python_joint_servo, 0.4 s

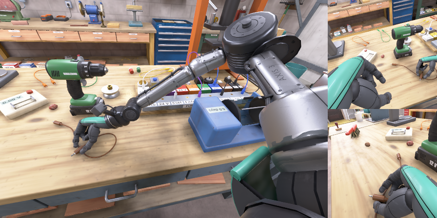R joints 118 34 -135 111 112 4 42, 457 46 20, -26 65 -71, 91 41 4, 11, tips 15 28 124, 16 64 125, 6 44 75, -9 40 66, -21 39 60. L joints 52 66 0 106 102 -97 24, 428 299 282, -15 -45 -88, -95 31 0, 11, tips 15 -28 124, 15 -65 125, 6 -43 74, -10 -40 66, -21 -39 60. Torso joints 248. Base. Head -32 36. Camera 127 -45 408, 62 -43 -66, -52 -85 6
right.servo_j([2.055, 0.596, -2.363, 1.932, 1.950, 0.066, 0.728])
right.gripper.move(0.011)
right.move_thumb(0.015, 0.028, 0.124)
right.move_index(0.016, 0.064, 0.125)
right.move_middle(0.006, 0.044, 0.075)
right.move_ring(-0.009, 0.040, 0.066)
right.move_little(-0.021, 0.039, 0.060)
left.servo_j([0.901, 1.154, -0.003, 1.858, 1.776, -1.688, 0.426])
left.gripper.move(0.011)
left.move_thumb(0.015, -0.028, 0.124)
left.move_index(0.015, -0.065, 0.125)
left.move_middle(0.006, -0.043, 0.074)
left.move_ring(-0.010, -0.040, 0.066)
left.move_little(-0.021, -0.039, 0.060)
torso.move(0.248)
base.move(0.000, 0.000, 0.000)
head.move(-0.551, 0.620)

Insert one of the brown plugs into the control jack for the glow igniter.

right.servo_j([2.051, 0.583, -2.378, 1.923, 1.921, 0.083, 0.756])
right.move_thumb(0.015, 0.029, 0.124)
right.move_index(0.015, 0.065, 0.125)
right.move_middle(0.006, 0.044, 0.074)
left.servo_j([0.909, 1.153, -0.008, 1.854, 1.776, -1.691, 0.427])
left.move_thumb(0.015, -0.029, 0.124)
left.move_middle(0.006, -0.044, 0.073)
left.move_ring(-0.010, -0.040, 0.065)
torso.move(0.247)
